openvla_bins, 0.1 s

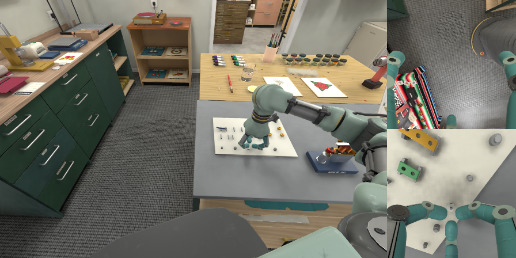R 233 68 682, 0 71 71, -4 70 -71, 14, tips 0 -16 132, 13 8 133, -13 7 132. L -518 64 174, 0 71 71, 95 -22 22, 142, tips 0 82 147, 71 -41 147, -71 -41 147. Base. Head -18 45. Camera 566, 0 -70 -71

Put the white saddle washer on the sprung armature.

129 128 128 126 125 131 26 128 128 128 128 128 128 128 128 128 128 128 128 128 128 128 255 128 128 128 128 128 128 128 128 128 128 128 128 128 128
